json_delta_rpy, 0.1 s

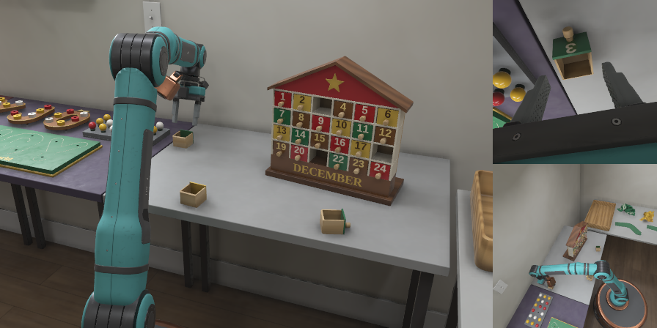R 734 328 83, -34 -7 -94, 19 -98 0, 67. Base. Camera -515 -684 671, 77 47 -43, 52 -85 1

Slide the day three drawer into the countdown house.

{"arm": {"position": {"x": -2.6, "y": -0.2, "z": -8.6}, "rotation": {"roll": 0.3, "pitch": -0.3, "yaw": -0.5}}}
